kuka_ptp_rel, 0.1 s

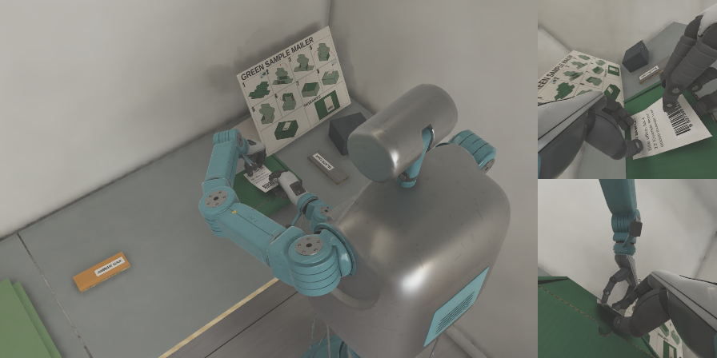R joints 7 0 -48 98 -78 -54 82, 481 -10 930, 77 0 -64, 64 -12 76, 9, tips 15 28 124, 15 61 125, 6 43 73. L joints 74 10 -80 53 91 -50 -36, 574 -10 918, 0 0 -100, -34 94 0, 30, tips 16 -24 124, 21 -68 125, 4 -70 125. Torso joints 362. Base. Camera -342 675 2181, 51 -41 -75, -62 -78 1

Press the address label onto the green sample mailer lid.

R: PTP_REL {A1 -0.84, A2 0.55, A3 -0.47, A4 2.69, A5 2.32, A6 -1.15, A7 -3.06}
R: GRIP(17.1)
R: SET_thumb({thumb_x 0.0, thumb_y -3.7, thumb_z 0.0})
R: SET_index({index_x 0.1, index_y 5.0, index_z 0.0})
L: PTP_REL {A1 0.25, A2 0.28, A3 -0.03, A4 0.63, A5 -0.11, A6 -0.17, A7 0.51}
L: GRIP(30.3)
